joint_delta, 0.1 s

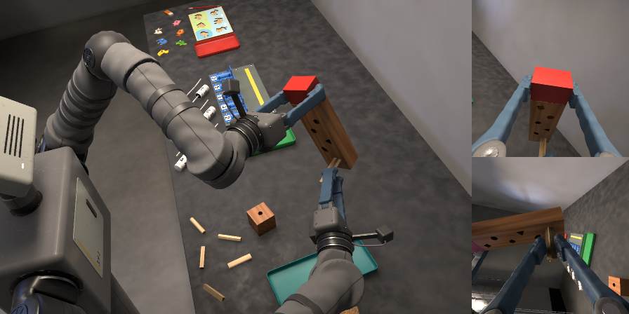R joints 118 44 -130 92 -124 -43 139, 649 -72 367, 33 94 -4, 33 -15 -93, 15. L joints 144 -9 -122 82 -149 121 -93, 619 15 539, 80 59 -11, 59 -74 33, 59. Camera 427 -658 1094, 4 70 -71, 97 -20 -15

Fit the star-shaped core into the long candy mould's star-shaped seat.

R490505509502505498485485 L500502503501500499502490
